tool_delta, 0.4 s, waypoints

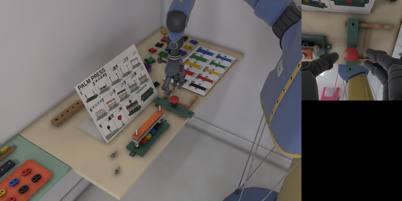R 104 1024 1265, 0 100 -1, 57 0 82, 60, tips 0 -42 176, 15 40 178, -15 40 178. Camera 1156, 0 65 76, 100 0 0

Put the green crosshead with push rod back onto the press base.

R491500570501501501501t500500500i500500500m500500500
